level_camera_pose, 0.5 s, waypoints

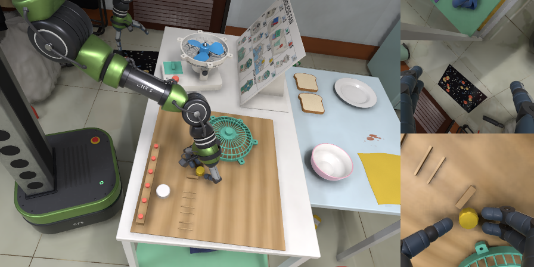R 89 762 447, -2 100 3, -63 -4 77, 37, tips 0 -28 130, 12 27 130, -12 27 131. L -226 828 1181, 32 92 22, -76 39 -52, 126, tips 0 75 145, 12 -74 147, -12 -74 147. Base. Camera 1578, 9 79 61, 99 -11 0
R522691362498600503437496577037t500500500i500500500m500500500 L443707545532592522424539448126t500500500i500500500m500500500 B500500500

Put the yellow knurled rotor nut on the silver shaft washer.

R522692362498600503437497577029t500504500i500495500m500496500
